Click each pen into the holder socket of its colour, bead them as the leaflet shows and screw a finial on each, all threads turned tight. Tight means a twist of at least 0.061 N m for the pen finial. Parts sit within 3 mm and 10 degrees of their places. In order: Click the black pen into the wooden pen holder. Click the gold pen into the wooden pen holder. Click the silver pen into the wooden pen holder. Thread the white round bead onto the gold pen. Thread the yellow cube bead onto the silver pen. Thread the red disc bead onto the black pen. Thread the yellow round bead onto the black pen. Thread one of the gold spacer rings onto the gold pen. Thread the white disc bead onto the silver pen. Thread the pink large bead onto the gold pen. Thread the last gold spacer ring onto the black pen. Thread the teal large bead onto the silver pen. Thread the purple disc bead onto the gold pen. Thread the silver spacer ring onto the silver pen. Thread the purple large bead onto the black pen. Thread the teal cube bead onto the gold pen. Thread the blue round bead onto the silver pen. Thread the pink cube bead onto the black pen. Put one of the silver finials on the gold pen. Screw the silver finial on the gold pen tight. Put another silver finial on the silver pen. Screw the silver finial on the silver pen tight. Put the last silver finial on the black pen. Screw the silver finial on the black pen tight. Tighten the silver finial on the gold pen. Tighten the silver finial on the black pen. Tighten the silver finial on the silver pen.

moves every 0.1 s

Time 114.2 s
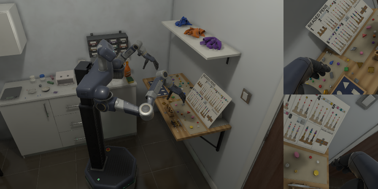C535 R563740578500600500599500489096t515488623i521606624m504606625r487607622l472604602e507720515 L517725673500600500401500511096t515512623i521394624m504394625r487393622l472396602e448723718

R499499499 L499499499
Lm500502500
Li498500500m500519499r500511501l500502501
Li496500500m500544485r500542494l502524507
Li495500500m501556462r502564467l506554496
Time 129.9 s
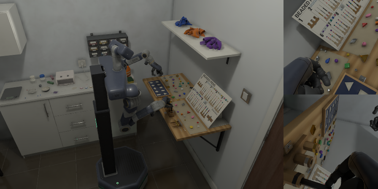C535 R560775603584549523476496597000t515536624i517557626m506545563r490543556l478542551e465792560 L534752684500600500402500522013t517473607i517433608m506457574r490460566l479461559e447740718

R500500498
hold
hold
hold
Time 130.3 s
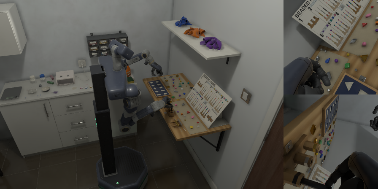C535 R561775603584549523476496597000t515536624i517557626m506545563r490543556l478542551e465792560 L534752684500600500402500522013t517473607i517433608m506457574r490460566l479461559e447740718

R499502498t502521492i504477490r500500501l500500501
R499505498t503529487i505469484
R499507499t503530486i506469483
R499507499l501500500
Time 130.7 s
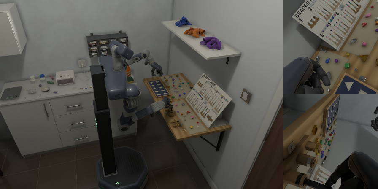C535 R561777603584549523476496597000t515536624i516556626m506545563r490543557l478542552e463791562 L534752684500600500402500522013t517473607i517433608m506457574r490460566l479461559e447740718

R499506499i506469483r500500499
R499504499
R499502498
R499501498
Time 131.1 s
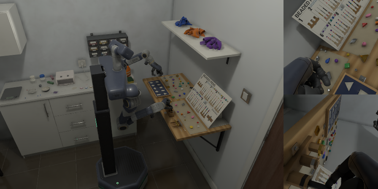C535 R560779603584549523476496597000t515537624i516556626m506545563r490543556l478542551e461790563 L534752684500600500402500522013t517473607i517433608m506457574r490460566l479461559e447739718

hold
hold
R499502498
R499504498
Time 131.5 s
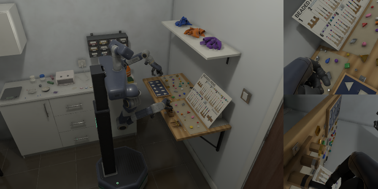C535 R560779603584549523476496597000t514537624i516556626m506545563r490543556l478542551e461790563 L534752684500600500402500522013t517473607i517433608m506457574r490460566l479461559e447739718

R499504499
R500505498
R500507498
R500508498
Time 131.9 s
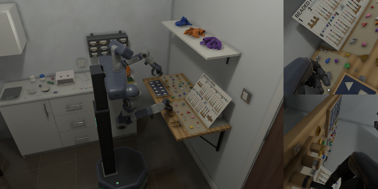C535 R560780603585548523476496597000t512537623i516556626m506545563r490543556l478542551e459789564 L534752684500600500402500522013t517473607i517433608m506457574r490460566l479461559e447739718

R500509498t507529487
R501509498
R501510498
R501510498t510529487
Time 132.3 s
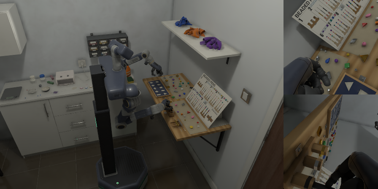C535 R560781603585548523476496597000t509537623i516556626m506545563r490543556l478542551e458788565 L534752684500600500402500522013t517473607i517433608m506457574r490460566l479461559e447739718

hold
Rt509529486
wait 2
R501505498t509524490i505474487
R501503498t509519493i504478490e502500501
